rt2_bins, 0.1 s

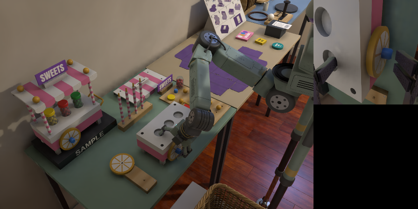R 561 316 87, 49 -9 -87, -85 16 -50, 106. Base. Camera 237 963 936, 38 -65 -66, -87 -49 -3

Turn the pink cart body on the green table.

0 127 128 130 128 128 128 29 128 128 128
